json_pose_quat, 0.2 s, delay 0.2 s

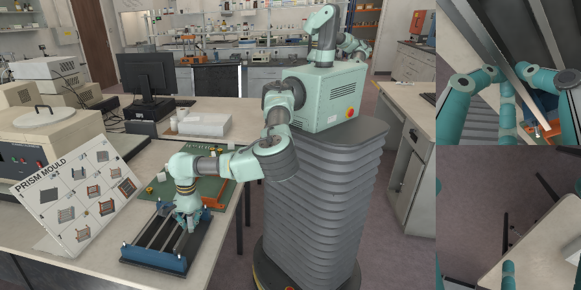R 284 -299 373, 0 0 -100, 72 70 0, 142, tips 0 -82 147, 71 41 147, -71 41 147. L 16 615 73, 2 2 -100, 77 63 3, 4, tips 0 16 146, 5 -4 145, -5 -4 146. Base. Camera -598 861 692, 76 -47 -44, -55 -84 -6
{"right": {"position": [0.284, -0.299, 0.373], "rotation": [0.001, -0.389, -0.921, 0.001], "gripper": 0.142, "thumb": [0.000, -0.082, 0.147], "index": [0.071, 0.041, 0.147], "middle": [-0.071, 0.041, 0.147]}, "left": {"position": [0.016, 0.615, 0.073], "rotation": [0.003, 0.429, 0.903, 0.015], "gripper": 0.004, "thumb": [0.000, 0.016, 0.146], "index": [0.005, -0.004, 0.145], "middle": [-0.005, -0.004, 0.146]}, "base": [0.000, 0.000, 0.000]}

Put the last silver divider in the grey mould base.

{"left": {"position": [0.015, 0.615, 0.050], "rotation": [0.004, 0.429, 0.903, 0.025], "gripper": 0.011, "thumb": [0.000, -0.002, 0.136], "index": [-0.015, 0.009, 0.129], "middle": [0.017, 0.010, 0.128]}}
